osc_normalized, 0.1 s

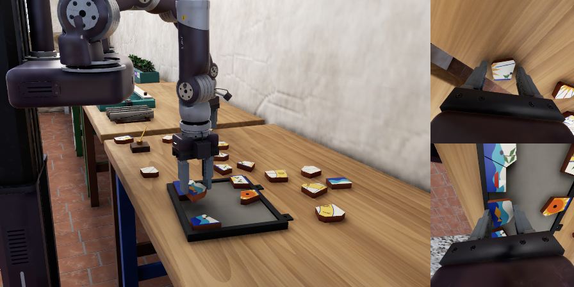R 269 -234 67, 0 1 -100, 98 21 1, 47. L 460 428 25, 0 0 -100, -79 -61 0, 63. Base. Camera 84 -1089 431, 25 92 -29, 97 -26 1

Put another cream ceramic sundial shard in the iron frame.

[-0.011, -0.076, 0.003, 0.005, -0.003, -0.085, 0.28, 0.001, -0.002, 0.000, 0.000, 0.000, 0.000, -0.35, 0.000, 0.000, 0.000]
